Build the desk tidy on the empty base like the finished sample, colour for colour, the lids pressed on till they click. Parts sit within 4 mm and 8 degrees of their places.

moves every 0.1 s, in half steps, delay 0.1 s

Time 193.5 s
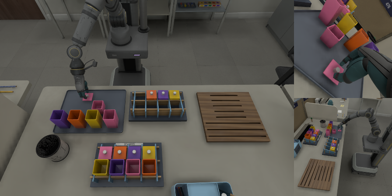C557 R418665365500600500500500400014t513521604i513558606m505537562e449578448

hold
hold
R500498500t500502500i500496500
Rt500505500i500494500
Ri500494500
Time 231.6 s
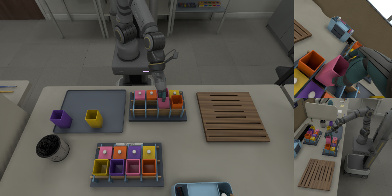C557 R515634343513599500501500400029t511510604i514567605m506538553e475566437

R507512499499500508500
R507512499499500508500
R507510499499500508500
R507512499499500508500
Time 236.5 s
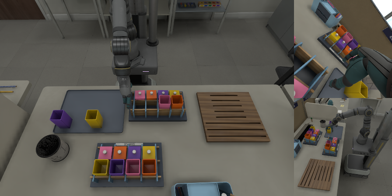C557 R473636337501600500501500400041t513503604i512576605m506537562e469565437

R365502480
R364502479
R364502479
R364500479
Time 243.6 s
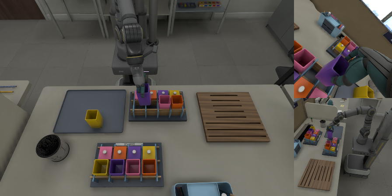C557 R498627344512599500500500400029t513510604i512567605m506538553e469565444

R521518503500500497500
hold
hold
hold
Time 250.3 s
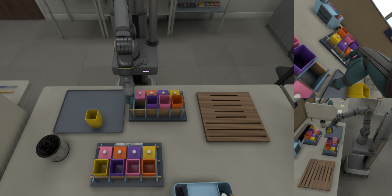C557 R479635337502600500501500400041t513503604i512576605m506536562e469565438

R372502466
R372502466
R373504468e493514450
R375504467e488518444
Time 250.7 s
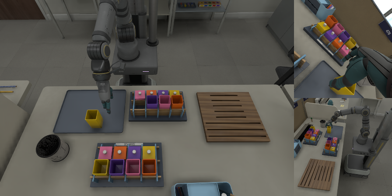C557 R454636331501600500501500400041t513503604i512576605m506536562e467567430

R395508472
R421514479
R453518488
R473518494
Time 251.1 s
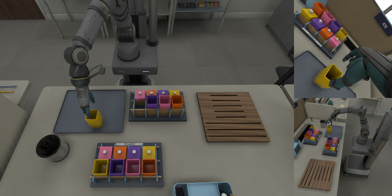C557 R440638327501600500501500400041t513503604i512576605m506536562e465570424

R489512496
hold
hold
hold
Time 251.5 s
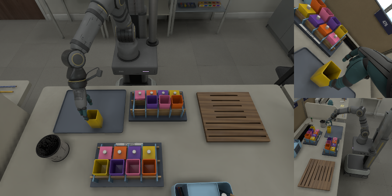C557 R437640327500600500501500400041t513503604i512576605m506536562e464571421

hold
hold
R501500502
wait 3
R499516498
R500532497
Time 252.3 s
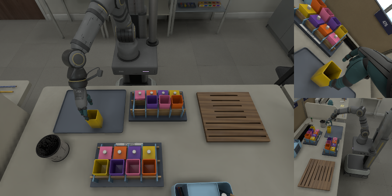C557 R438640327500600500501500400041t513503604i512576605m506536562e464570421

R499546498
R500550500
R498546501
R500536500
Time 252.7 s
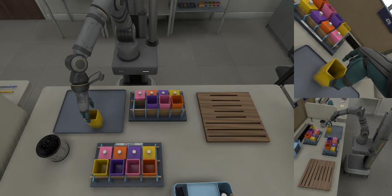C557 R438647327500600500501500400041t513503604i512576605m506536562e464572419

R500522500
R500510500
hold
hold
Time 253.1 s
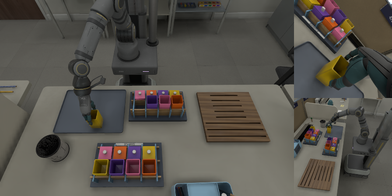C557 R438651327500600500501500400041t513503604i512576605m506536562e463572418

Rt499503500i500497500
Rt499505500i500495500
Ri500495500
Rt500504500i500495500
Rt500504500i500495500
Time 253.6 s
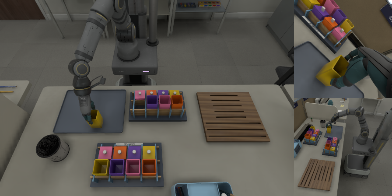C557 R438651327500600500501500400033t512507604i512570605m506536562e463572418

Ri500495500
Rt500499500i501500500
Rt501506500i501493500
Rt501515498i501485498m500500498
Rt502522497i502479496m500500497
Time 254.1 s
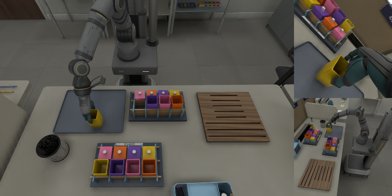C557 R438651327500600500501500400030t513509604i513567605m506536562e463572418

R500496500i502481496
R503476500t501522496i502478495m500500497
R510450502
R533432511500500497500m500500497
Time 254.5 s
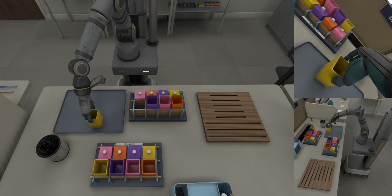C557 R438649327500600500501500400029t513510604i513566605m506536558e464571419

R562426522500500494500
R587436532501500492500
R602448538501500492500m500500498
R609460540501500492500
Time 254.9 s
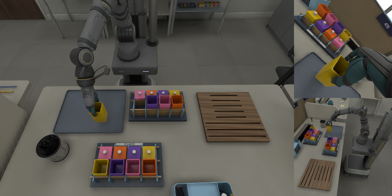C557 R447639330503600500501500400028t513510604i512566605m506536556e466568427

R614464541501500492500
R614466541501500492500m500501498
R611468541501500492500
R605472538
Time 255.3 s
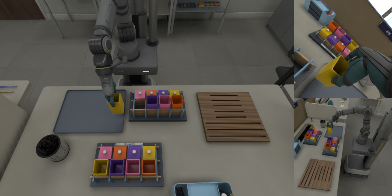C557 R469631338508600500501500400029t513510604i512566605m506537553e467565441

R594478534500500494500
R573488526500500494500
R550498517
R526508509502500496500
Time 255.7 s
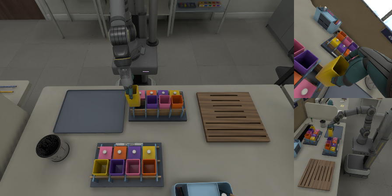C557 R485628344512599500501499400029t513510604i512566605m506537553e467565446

R511510504
R504508502
hold
hold
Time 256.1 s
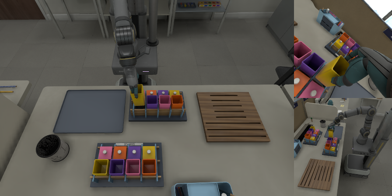C557 R488629345513599500501500400029t513510604i512566605m506537553e467565446

R499500498
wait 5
R499500498
hold
hold
R497490497507502496500
R497482497515502492500
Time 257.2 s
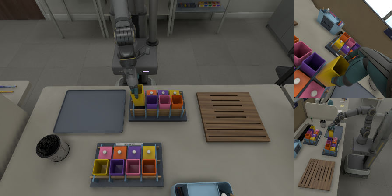C557 R488630344513599500501500400029t513510604i512566605m506537553e467565445

R499488496517500493500
R499502496515500492500
R499508498509500495500
hold
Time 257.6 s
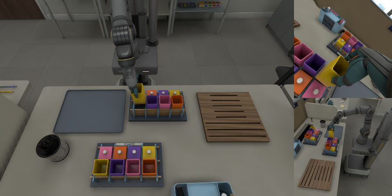C557 R488629344517598509500510400029t513510604i512566605m506537553e468565442

R499500498
Rt500522496
hold
hold
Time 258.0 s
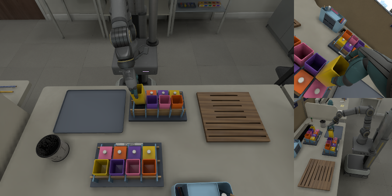C557 R488629344518598510500510401029t512510604i512566605m506537553e468565442

R499504498
R499508498
R499514498503500500500
R500514500
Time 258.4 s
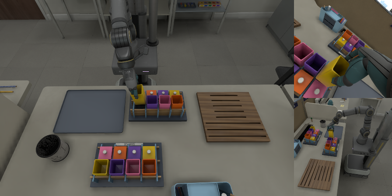C557 R488630344518598510500510401029t511510604i512566605m506537553e468565441

R498514501
R498512501500500500500
R497512500
R496510495
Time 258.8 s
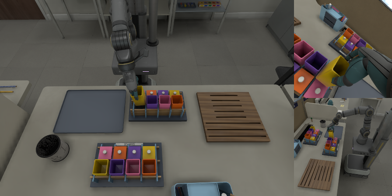C557 R488632344518598511500511401029t511510604i512566605m506537553e469565440

R494506490
R492502488
R495504491500500503500
R499508496
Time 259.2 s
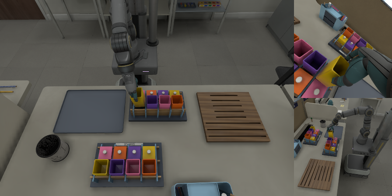C557 R487633343518598511500511401029t511510604i512566605m506537553e469565439

R504510499500500506500
R507512499499500508500
R508512501499500508500
R508512501499500508500
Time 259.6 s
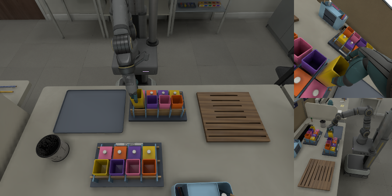C557 R487635343515598511500511401029t511510604i512566605m506537553e469565438

R508510501499500508500
R507510502499500508500
R507512502501500507500
R505514503501500507500
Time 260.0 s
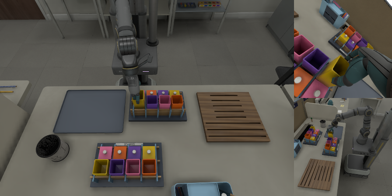C557 R489637343509599511499511401029t511510604i512566605m506537553e470565438

R503516503
R500498500500500500500
hold
hold
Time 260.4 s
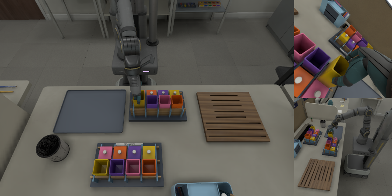C557 R490637343507599511499511401029t511510604i512567605m506537553e470565438

hold
Rt503522496
hold
R498496501500500503500
R498486501
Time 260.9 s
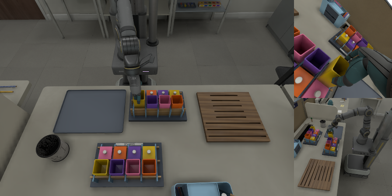C557 R490637343507599511499511401029t512510604i512566605m506537553e470565438

R500474500
R500464500
R500462500
R500464500
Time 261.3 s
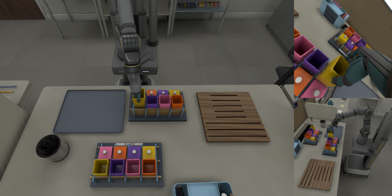C557 R490633343506599511499511401029t512510604i512566605m506537553e470565439

R499474498
R499486498
R499494498
hold
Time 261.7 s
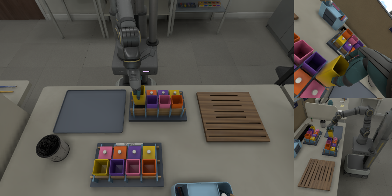C557 R490629343506599511499511401029t512510604i512566605m506537553e470565440

hold
R498500501497500497500
R493502504492500494500
R490506506486498491500
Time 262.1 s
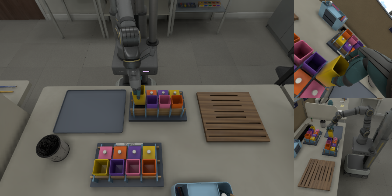C557 R490629343507599510499510401029t512510604i512566605m506537553e469565440

R487506509484498488500
R488508508484498488500
R491510505
R496512501
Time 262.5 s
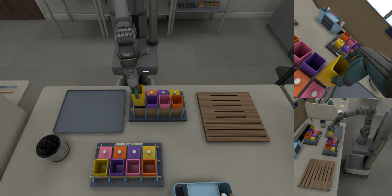C557 R488630345514599500501500400029t512510604i512566605m506537553e467565446

R499514498499500498500
R499514498
R496510495
R493506492
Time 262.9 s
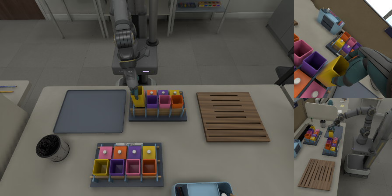C557 R488633345515599499501499400029t512510604i512566605m506537553e467565445

R491502489
R495504491500500503500
R500508494500500506500
R506510498500500506500
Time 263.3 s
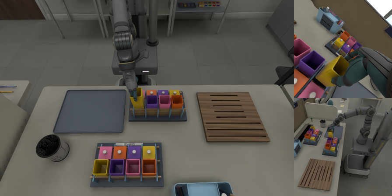C557 R487634343513599499500499400029t512510604i512566605m506537553e468565444

R507512499499500508500
R508512501499500508500
R508512501499500508500
R507510499499500508500
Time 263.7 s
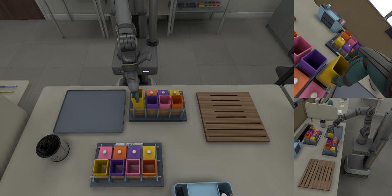C557 R488636343508600499501499400029t512510604i512566605m506537553e468565443

R506510500501500507500
R505512503501500507500
R505512503500500506500
R504512502500500506500
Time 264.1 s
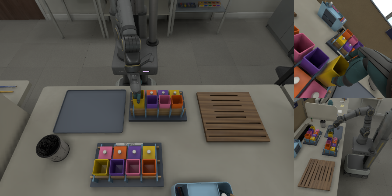C557 R489638344504600499501499400029t512510604i512566605m506537553e469565442

R503512500
R501512502
R500514500
R500514500
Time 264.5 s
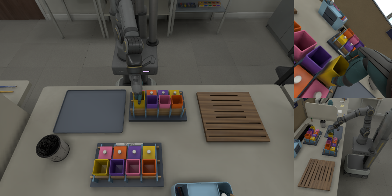C557 R490640344502600499501499400029t512510604i512566605m506537553e469565441

R500514500
R500514500
R498514501
R499512498
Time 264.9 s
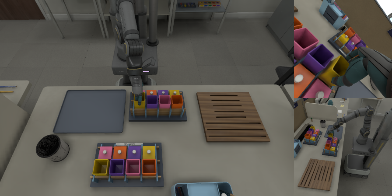C557 R490643344502600499501499400029t512510604i512566605m506537553e470565440

R499512498
R499512498
R500514500
R500514500501500502500
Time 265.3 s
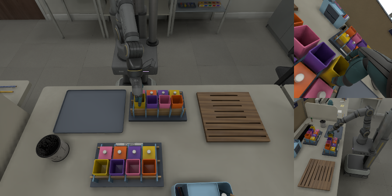C557 R490645344502600499501499400029t512510604i512566605m506537553e470565439

R500514500
R500512500
hold
hold
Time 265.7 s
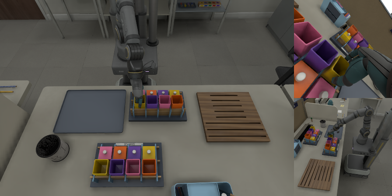C557 R490648344502600500501500400029t512510604i512566605m506537553e471565438

hold
R497500500t501519497i503482497
Rt500508499i501492499
Rt500499500i499500500
Ri499501500
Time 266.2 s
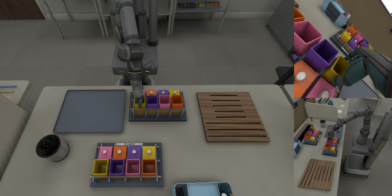C557 R490648344502600500501500400030t512510604i512567605m506537553e471565438

Rt500498500i500501500
Rt500498500i500502500
Rt500496500i500504500
Rt500494500i500507500m500499504
Rt501496500i501505500m500500505
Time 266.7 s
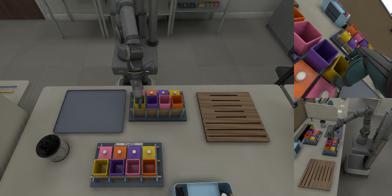C557 R490648344502600500501500400036t512506604i512572605m506537553e471565438

Rm500501506
R500498500m500500505
R500478500m500499504
R498452501m500499503
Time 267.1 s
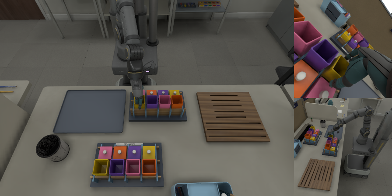C557 R490648344502600500501500400041t513503604i513575605m506537559e471565438

R499424523498500501500
R498412549
R499414578
R498426598501500502500
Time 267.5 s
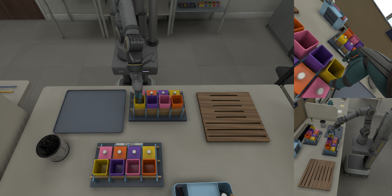C557 R490635349501600499501499400041t513503604i513576605m506536562e466564450

R498444600
R497458593
R498476571501500502500
R498492549
